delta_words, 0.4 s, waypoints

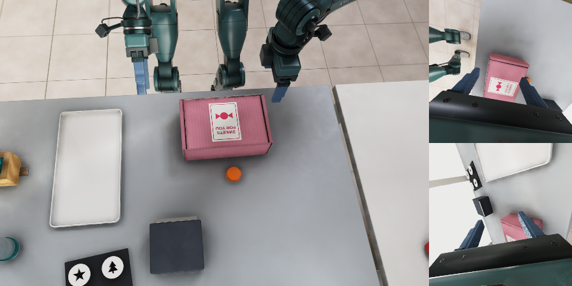R -137 688 431, 7 65 -76, -7 76 65, 75. L 172 655 438, 0 100 -3, 10 -3 -99, 87. Base. Camera 1635, 5 92 39, 100 -5 0

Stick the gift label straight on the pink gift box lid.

R right 0 tipaway 0 open 35 L right 4 up 3 tipaway 0 open 22 B500500500
